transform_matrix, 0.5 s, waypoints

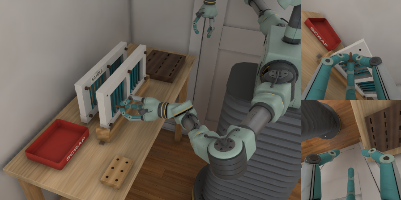R 394 -269 269, 0 0 -100, 64 -77 0, 62, tips 0 -39 147, 33 19 146, -34 20 147. L 560 359 185, 98 2 -20, 20 -1 98, 9, tips 0 12 145, 11 -7 145, -11 -7 145. Base. Camera 181 1078 847, 28 -74 -61, -93 -37 2
right matrix: 0.771 0.637 -0.002 0.394 0.637 -0.771 0.002 -0.269 0.000 -0.003 -1.000 0.269; gripper: 0.062; thumb: 0.000 -0.039 0.147; index: 0.033 0.019 0.146; middle: -0.034 0.020 0.147
left matrix: -0.014 0.196 0.980 0.560 1.000 -0.013 0.017 0.359 0.016 0.980 -0.196 0.185; gripper: 0.009; thumb: 0.000 0.012 0.145; index: 0.011 -0.007 0.145; middle: -0.011 -0.007 0.145
base: 0.000 0.000 0.000

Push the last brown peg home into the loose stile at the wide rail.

right matrix: 0.771 0.637 -0.003 0.394 0.637 -0.771 0.002 -0.270 -0.001 -0.004 -1.000 0.268; index: 0.033 0.020 0.146
left matrix: -0.009 -0.001 1.000 0.596 1.000 -0.006 0.009 0.332 0.006 1.000 0.001 0.194; gripper: 0.012; thumb: 0.000 -0.009 0.133; index: -0.015 0.008 0.125; middle: 0.015 0.009 0.125
